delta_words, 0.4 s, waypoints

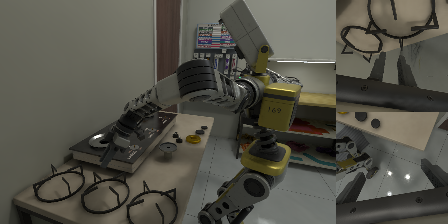R 475 282 1283, -46 88 -11, -23 0 97, 110. L -217 377 561, -51 83 -23, 40 -1 -92, 24. Base. Camera 517, 1 32 95, 100 -2 0

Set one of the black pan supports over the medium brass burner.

R right 0 open 1 L left 1 down 49 near 6 tipnear 1 ccw 22 tipleft 3 B500500500
